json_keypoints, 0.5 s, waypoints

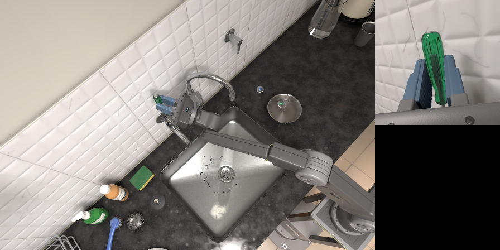R 684 239 1242, 82 47 34, 50 -87 0, 18. Camera 290 356 1914, 37 -17 -91, -67 -73 -14
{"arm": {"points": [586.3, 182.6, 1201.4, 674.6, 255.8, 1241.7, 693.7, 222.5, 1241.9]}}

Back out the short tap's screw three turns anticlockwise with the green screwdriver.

{"arm": {"points": [626.3, 140.8, 1197.0, 678.1, 242.7, 1234.9, 695.1, 232.0, 1235.1]}}
